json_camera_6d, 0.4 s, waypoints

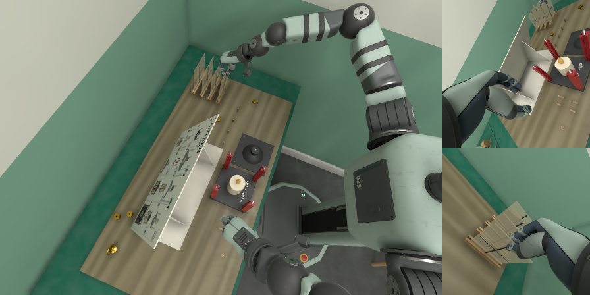R 19 -308 916, -10 38 92, -92 -40 6, 0, tips 13 33 104, 20 42 105, 5 42 105, -8 34 51. L 38 211 557, -9 38 92, 68 70 -23, 39, tips 13 -14 104, 20 -66 105, 6 -66 105, -8 -34 55. Base. Camera 880, 8 -38 -92
{"right": {"position": [0.019, -0.308, 0.916], "rotation": [-0.387, 0.837, -0.388, -0.916, -0.396, 0.060], "gripper": 0.000, "thumb": [0.013, 0.033, 0.104], "index": [0.020, 0.042, 0.105], "middle": [0.005, 0.042, 0.105], "ring": [-0.008, 0.034, 0.051]}, "left": {"position": [0.038, 0.211, 0.557], "rotation": [0.731, -0.602, 0.321, 0.676, 0.701, -0.226], "gripper": 0.039, "thumb": [0.013, -0.014, 0.104], "index": [0.020, -0.066, 0.105], "middle": [0.006, -0.066, 0.105], "ring": [-0.008, -0.034, 0.055]}, "base": [0.000, 0.000, 0.000]}

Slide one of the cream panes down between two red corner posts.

{"right": {"position": [0.028, -0.322, 0.853], "rotation": [-0.379, 0.842, -0.384, -0.920, -0.386, 0.063], "gripper": 0.000, "thumb": [0.020, 0.074, 0.072], "index": [0.013, 0.019, 0.090], "middle": [0.003, 0.021, 0.088], "ring": [-0.008, 0.034, 0.048]}, "left": {"position": [0.038, 0.212, 0.556], "rotation": [0.729, -0.603, 0.323, 0.678, 0.700, -0.225], "gripper": 0.039, "thumb": [0.013, -0.014, 0.104], "index": [0.021, -0.066, 0.105], "middle": [0.006, -0.066, 0.105], "ring": [-0.008, -0.034, 0.055]}, "base": [0.000, 0.000, 0.000]}
